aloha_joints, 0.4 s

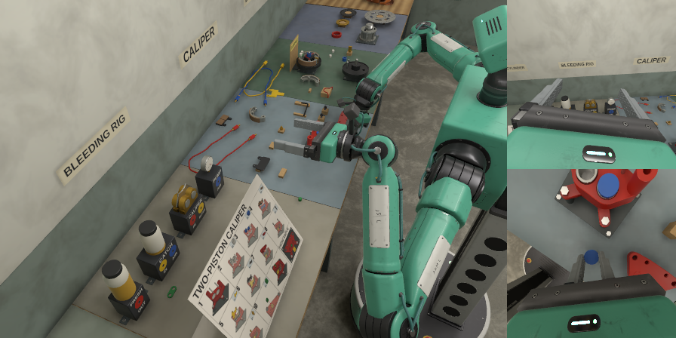R joints 84 51 -101 127 -111 65 27, 475 -146 41, 18 23 -96, 80 -61 0, 27. L joints 8 74 46 142 57 -76 -150, 444 438 499, 99 9 -7, 7 -97 -22, 110. Torso joints 634. Base. Camera 123 1072 1099, 40 -58 -71, -86 -51 -6
[0.134, 1.292, 0.797, 2.475, 0.998, -1.330, -2.613, 1.00, 1.459, 0.882, -1.757, 2.211, -1.937, 1.126, 0.479, 0.25, 0.634, 0.000, 0.000, 0.000]

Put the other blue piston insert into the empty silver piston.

[0.134, 1.293, 0.795, 2.473, 0.998, -1.329, -2.612, 1.00, 1.588, 0.797, -1.664, 2.136, -1.717, 1.214, 0.375, 0.00, 0.633, 0.000, 0.000, 0.000]
